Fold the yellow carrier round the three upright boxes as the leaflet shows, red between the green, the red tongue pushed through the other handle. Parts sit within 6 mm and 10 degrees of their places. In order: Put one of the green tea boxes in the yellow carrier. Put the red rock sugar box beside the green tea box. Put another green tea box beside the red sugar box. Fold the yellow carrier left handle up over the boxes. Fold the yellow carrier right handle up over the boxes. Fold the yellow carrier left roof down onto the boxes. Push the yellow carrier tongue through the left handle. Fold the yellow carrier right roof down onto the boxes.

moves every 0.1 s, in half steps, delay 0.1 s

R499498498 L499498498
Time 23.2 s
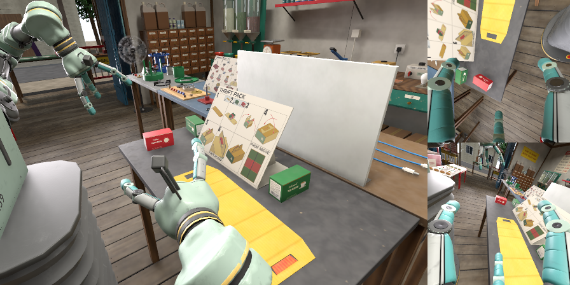C526 R481568349463516592592518534142t500418647i571541647m429541647e474607253 L415551444539590519480528406142t500582647i571459647m429459647e331517462

Lt500502499i502499499m498499499
Lt500510495i509495495m491495495
Lt500519488i517490489m483490489
Lt500523483i521488484m479488484
Lt500519485i517490486m483490486
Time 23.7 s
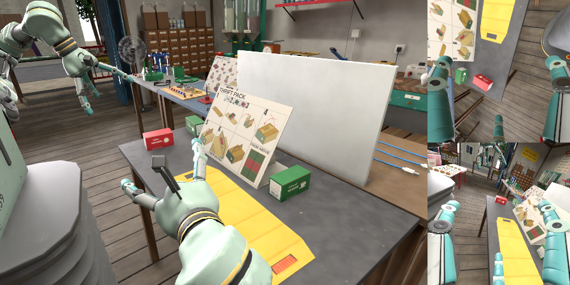C526 R481568349463516592592518534142t500418647i571541647m429541647e474607253 L416551444539590519480528406142t500596639i582453640m418453640e331517462

Lt500510491
Lt500503497
Lt500500499
hold
Rt500498499i502501499m498501499
Rt500490495i509505495m491505495
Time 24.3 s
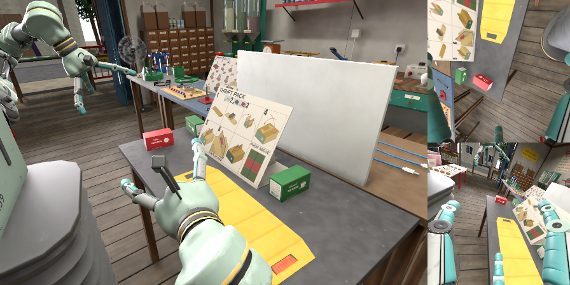C526 R481568349463516592592518534142t500418647i571541647m429541647e474607253 L416551444539590519480528406142t500609627i596445629m404445629e331517462

Rt500481488i518510489m482510489
Rt500477483i521512484m479512484
Rt500482485i517510486m483510486
hold
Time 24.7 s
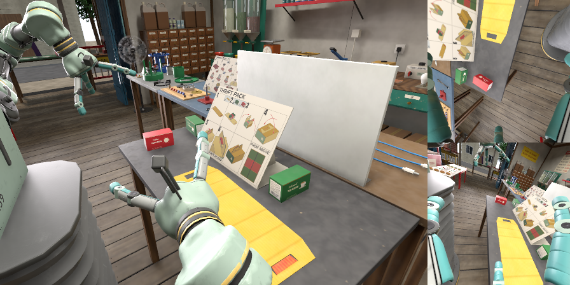C526 R481568349463516592592518534142t500397633i589551635m411551635e474607253 L416551444539590519480528406142t500609627i596445629m404445629e331517462

hold
hold
hold
B504502501
B513508505
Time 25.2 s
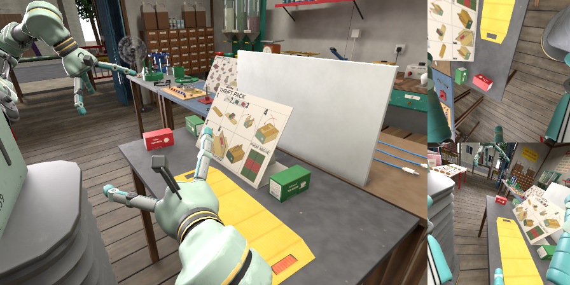C526 R481568349463516592592518534142t500391627i595555629m405555629e474607253 L416551444539590519480528406142t500609627i596445629m404445629e331517462

B525516510
B536523514
L505504514 B545529517
B550533519
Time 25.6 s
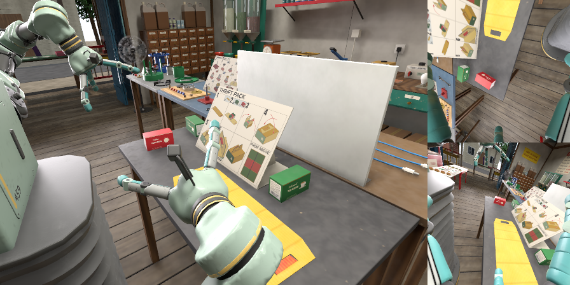C526 R486568359461515591591518536142t500391627i595555629m405555629e482607265 L418551453539590520483529406142t500609627i596445629m404445629e334517470

B552534519
B549532518
B543528517
B534522514
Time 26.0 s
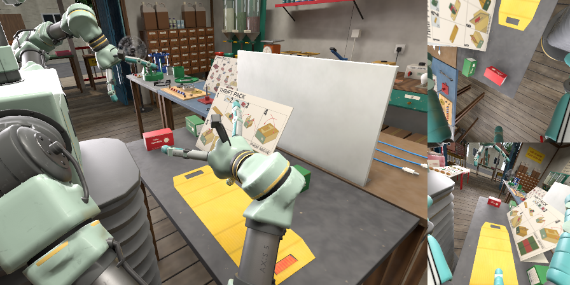C526 R499568389456516588589519541142t500391627i595555629m405555629e499607292 L425552479537590521488528405142t500609627i596445629m404445629e339516489

B523514509
B511506504
hold
hold
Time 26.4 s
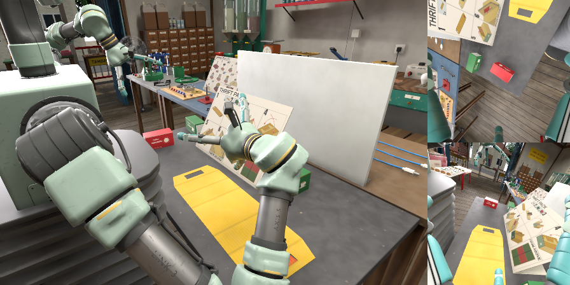C526 R503568403453516587588518544142t500391627i595555629m405555629e506607305 L427552490537590522490528404142t500609627i596445629m404445629e341516498

hold
hold
hold
hold
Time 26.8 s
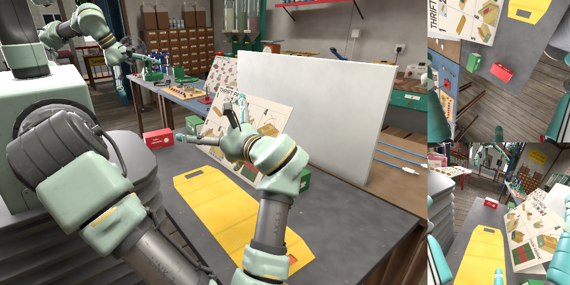C526 R503568401453516587588518544142t500391627i595555629m405555629e506607305 L427551488537590523490528405142t500609627i596445629m404445629e341517497

hold
hold
hold
hold
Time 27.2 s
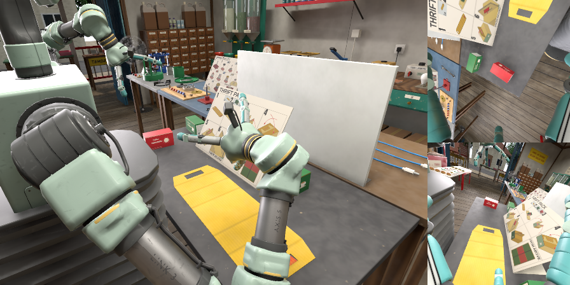C526 R503568402453516587588518544142t500391627i595555629m405555629e506607305 L427551489537590523490528404142t500609627i596445629m404445629e341517498

hold
E499500
E483502
E456506
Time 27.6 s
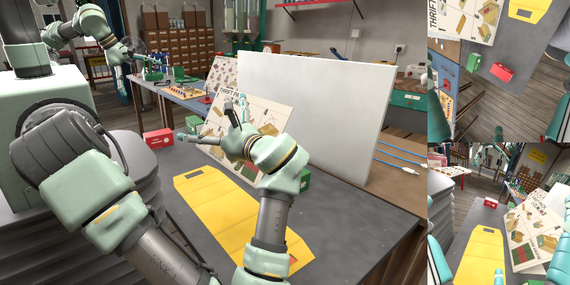C526 R503568401453516587588518544142t500391627i595555629m405555629e506607305 L427551489537590523490528404142t500609627i596445629m404445629e341517498

E426510
E411512
E417511
E444507
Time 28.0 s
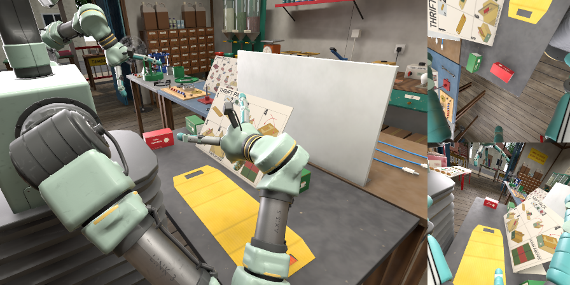C526 R503568401453516587588518544142t500391627i595555629m405555629e506607305 L427551489537590523490528405142t500609627i596445629m404445629e341517498

hold
hold
hold
hold
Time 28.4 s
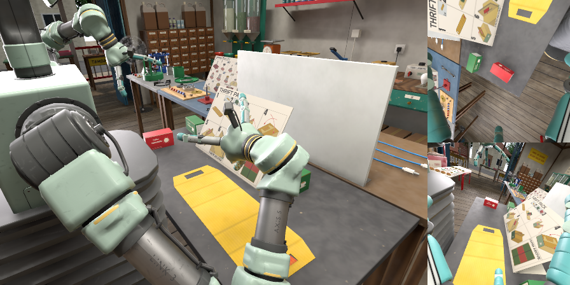C526 R503568401453516587588518544142t500391627i595555629m405555629e506607305 L427551489537590523490528404142t500609627i596445629m404445629e341517498

hold
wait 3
L497500501498498499500
L497502505497494498500
L497506508494490498500e499508502
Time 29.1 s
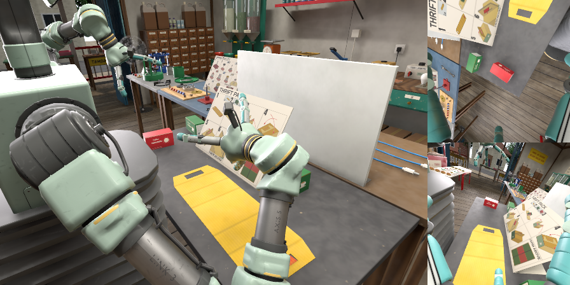C526 R503568401453516587588518544142t500391627i595555629m405555629e506607305 L427551489537590522491528404142t500609627i596445629m404445629e341517498

L496508512494486498500e497506501
L496512517492482497500e498508499
L496514519491478496500e498516503
L497518522488474496500e498522506
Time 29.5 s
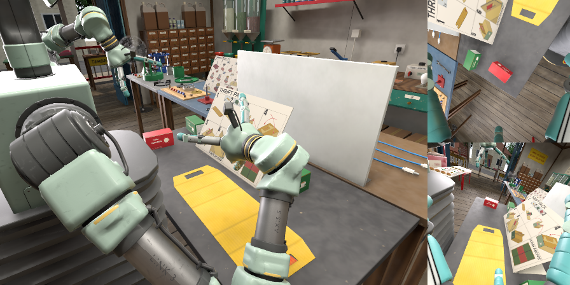C526 R503568401453516587588518544142t500391627i595555629m405555629e506607305 L427553492537591522499524403142t500609627i596445629m404445629e341519498

L495522525488472496500e498524506
L496528527485470497500e502530508
L497532529485466497500e500532510
L497538529482464498500e505536511
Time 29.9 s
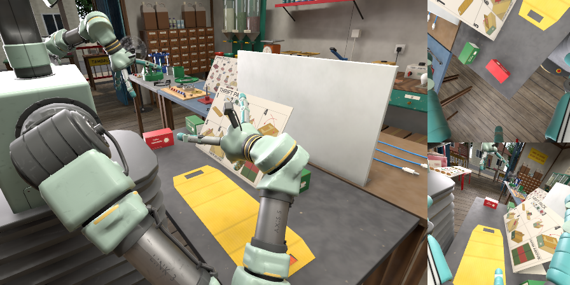C526 R503568401453516587588518544142t500391627i595555629m405555629e506607305 L427558496535591520516515402142t500609627i596445629m404445629e340523499

L498542530482462498500e505536511
L500546529482462498500e509538511
L502548528483460500500e513540516
L503552527483460500500e517540517
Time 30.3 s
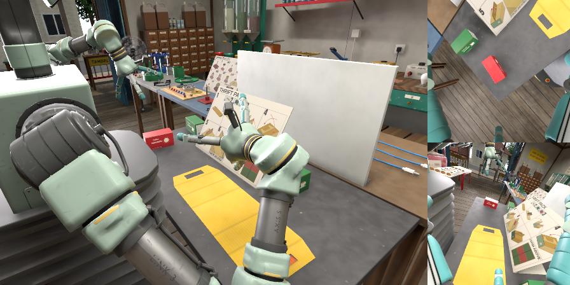C526 R503568401453516587588518544142t500391627i595555629m405555629e506607305 L427565502532593518537505407142t500609627i596445629m404445629e341529501

L506556526483458503500e524538519
L507558525485458504500e526540523
L509560523487458505500e531536522
L510560521488460506500e532536520
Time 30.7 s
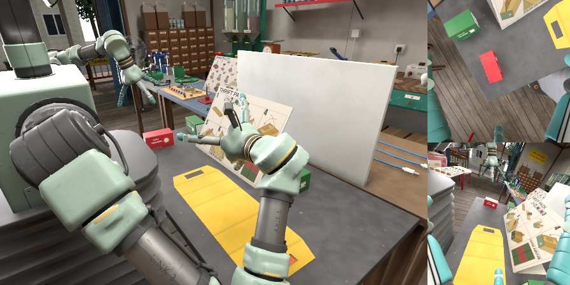C526 R503568401453516587588518544142t500391627i595555629m405555629e506607305 L428575506527595515559496419142t500609627i596445629m404445629e344535503

L511558520490460508500e535532519
L512558518492462509500e539532522
Re500496500 L512556518493462510500e541526521
Re502498501 L510556517498462511500e542520520
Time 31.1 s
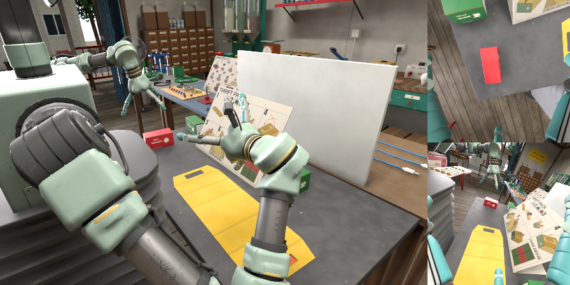C526 R503568401453516587588518544142t500391627i595555629m405555629e506607305 L430586510519597514576495435142t500609627i596445629m404445629e349541506

L509552518499462512500e541516521
Re503500502 L508548520503464514500e545508519
L505544521505466513500e545506519
L502540521508468513500e542500517
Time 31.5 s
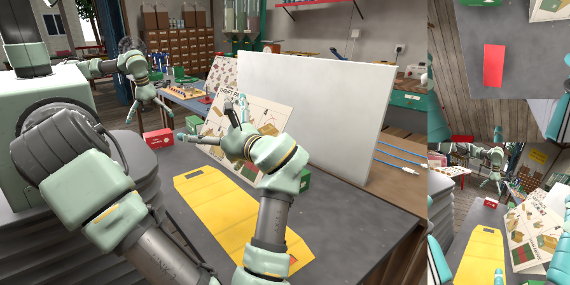C526 R503568401453516587588518544142t500391627i595555629m405555629e506607305 L431595514509598516588500453142t500609627i596445629m404445629e355543509

Re499496502 L501536520509470511500e539496514
Re501498503 L498530520512470511500e537492513
Re502502504 L497524522512472511500e535490512
Re504502505 L493520524515474510500e534488511
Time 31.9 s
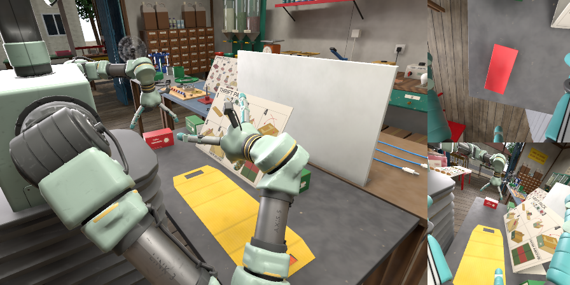C526 R503568401453516587588518544142t500391627i595555629m405555629e506606305 L431601518499597523595508470142t500609627i596445629m404445629e361543512

L493516524515476510500e532486507
L491512523516478509500e527486507
L492508522514480507500e527488507
L491506520513484506500e524486504
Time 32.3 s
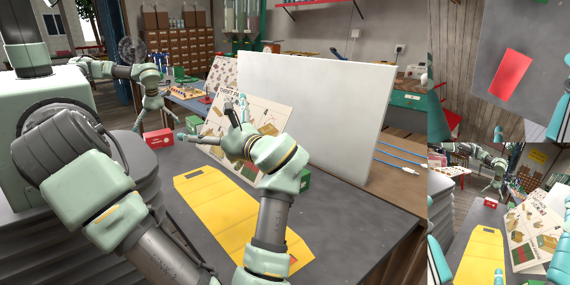C526 R503568401453516587588518544142t500391627i595555629m405555629e506607305 L430604523489595530598516485142t500609627i596445629m404445629e366541513

L492504519511486505500e517488504
L491500516512488504500e515486503
L493500514509490504500
L493498510508492503500
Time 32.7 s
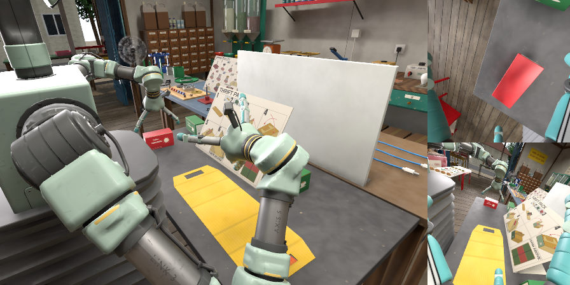C526 R503568401453516587588518544142t500391627i595555629m405555629e506607305 L428605526484592535598519494142t500609627i596445629m404445629e369539514

hold
hold
L498496499
hold
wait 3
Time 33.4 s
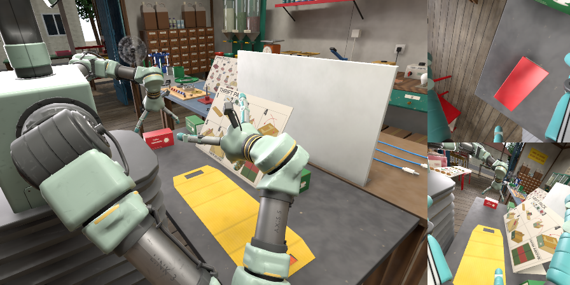C526 R503568401453516587588518544142t500391627i595555629m405555629e506607305 L428605528482591536598520497142t500609627i596445629m404445629e370538514

L498496496
L498494496
hold
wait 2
R499476497491514506500t500502501i498499501m502499501 Lt500498501i498501501m502501501
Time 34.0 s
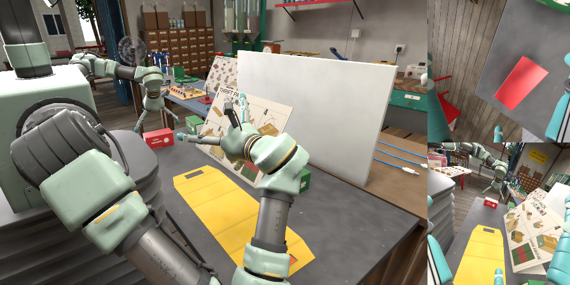C526 R503568401453516587588518544142t500391627i595555629m405555629e506607305 L428605527482591536598520497142t500609627i596445629m404445629e369538514

R499454497482530512500t500510509i490494507m510494507 Lt500490509i490506507m510506507
R501428498472546520500t500512510i489494508m511494508 Lt500488510i489507508m511507508
R503418499467554523500t500512510i489494508m511494508e571426513 Lt500488510i489507508m511506508
R512418501465558527500t500503502i499499501m501499501 Lt500498501i498501501m502501501
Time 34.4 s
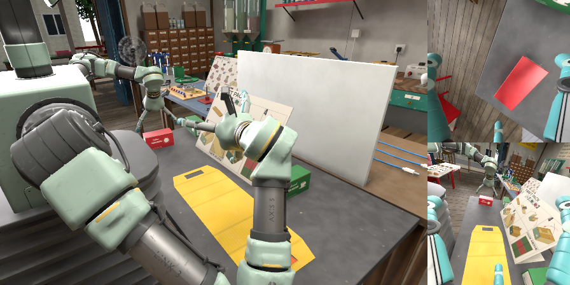C526 R504561402468523592592529525142t500401636i586550635m414550635e510603304 L428605527482591536598521497142t500599636i586450635m414450635e369538514

R521426505465560527500t500510505i488493506m512493506 Lt500491505i488506507m512507507
R535442509464562528500t500502501i497498502m503498502 Lt500499501i498501502m503502502
R549456514464562528500t500509504i487493507m513493507 Lt500492504i489506506m511506506
R564472517464562528500t500514505i479488508m521488508 Lt500501500i501499500m498499500
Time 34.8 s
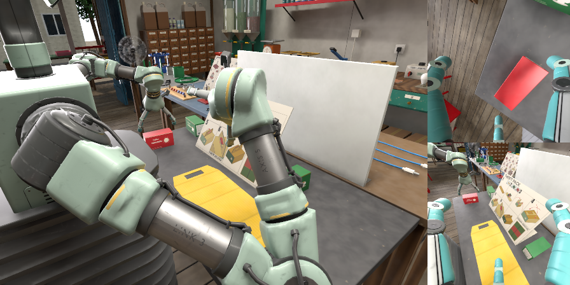C526 R509550403495541591589544486142t500408640i579545640m421545640e525585309 L428605527482591536598521497142t500593640i579454640m421455640e369538514

R573482521465562527500t500499500i501501500m499501500e551384550 Lt500496502i494503503m505503503
R577490522463562526500t500497500i506503498m494503498e541390553 Lt500489505i486509506m514508506
R581492524463562526500t500491497i513507495m487507495 Lt500499501i499501501m501501501
R582492525462562527500 Lt500504498i507496497m494496497
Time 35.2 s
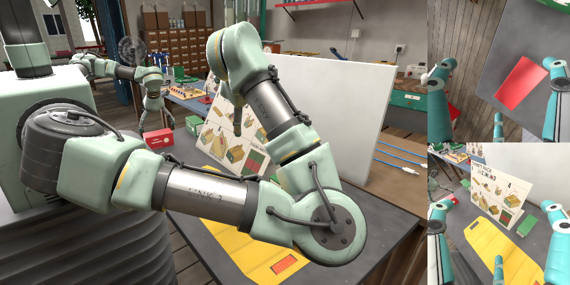C526 R522548407517560578569549447142t500411642i575544643m425544643e535564317 L428605527482591536598521497142t500585644i570460645m430460645e369538514

R582494525462562527500t500498499
R581494527462562527500e511378551 Le504498501
R582494525463562526500e503374553
R584494526461562524500e496376555
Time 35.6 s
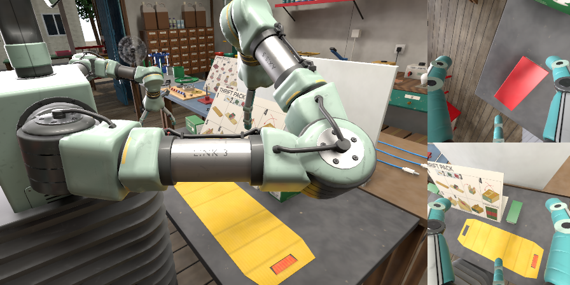C526 R536548411530579553536542417142t500408641i579546641m421546641e538545326 L428605527482591536598520497142t500592640i579454641m421454641e369538514

R582498525463560526500e488384567 Lm499500500
R578502524463560526500e482398580
R575510522463560526500e476414591
R568522520464558524500e472432600
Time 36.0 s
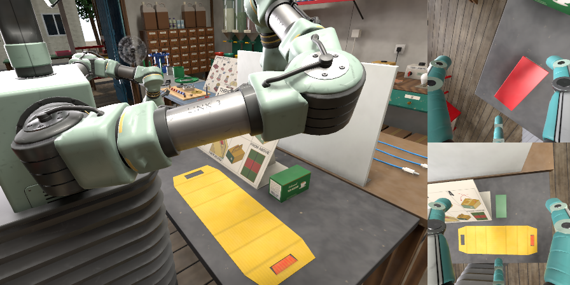C526 R550549415530593522498524403142t500408641i579546641m421546641e537525336 L428605527482591536598520497142t500592640i580454641m420454641e369538514

R562538519468552522500
R555568516475540515500
R546598510484526509500
R533624505491516506500
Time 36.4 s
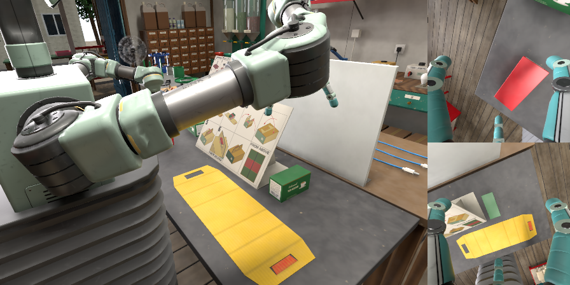C526 R560557418521598497469504405142t500408641i579546641m421546641e533517352 L428605528482591536598520497142t500592640i580454641m420454641e369538514

R520636502495512504500
R512638501495510504500
R507638500495510504500
R506638499495508504500
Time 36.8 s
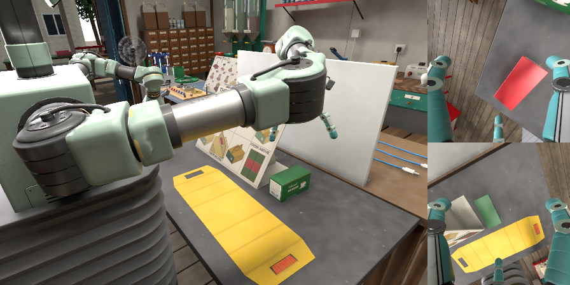C526 R564580419518598492462499408142t500408641i579546641m421546641e534529356 L428605527482591536598520497142t500592640i580454641m420454641e369538514

R506634499493510503500
R508616496491514506500
R508590491490518508500
R507554490491516506500
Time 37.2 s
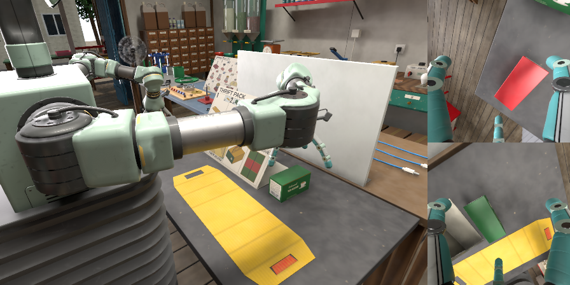C526 R566602419514598486455493411142t500408641i579546641m421546641e534543359 L428605527482591536598520497142t500592640i580454641m420454641e369538514

hold
hold
hold
R498498496
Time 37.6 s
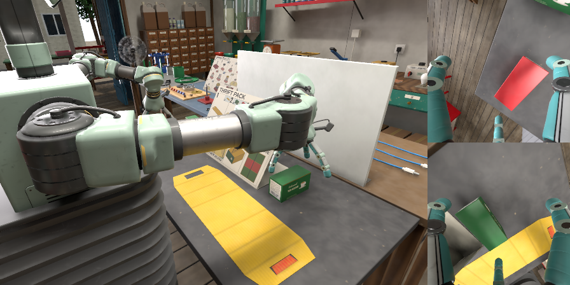C526 R566607418511598482451490414142t500408641i579546641m421546641e533547363 L428605528482591536598520497142t500592640i580454641m420454641e369538514

hold
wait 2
R496494495
R497494493
hold
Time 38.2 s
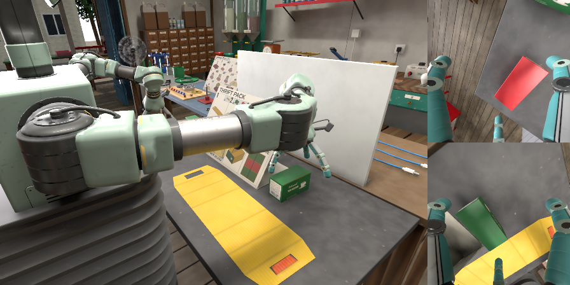C526 R566607418511598482451490414142t500408641i579546641m421546641e533547363 L428605528482591536598520497142t500592640i580454641m420454641e369538514

hold
hold
R499512494
R500526493502498501500
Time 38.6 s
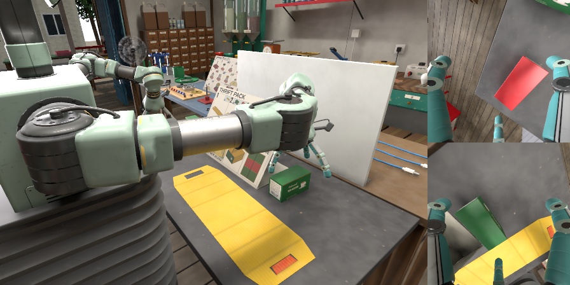C526 R566607418511598482451490414142t500408641i579546641m421546641e533546362 L428605527482591536598520497142t500592640i580454641m420454641e369538514

R502542489
R504546488t500506504i496498503m504498503
R502548487500498500500t500512506i490494506m510494506
R501542488t500506503i493496503m507496503
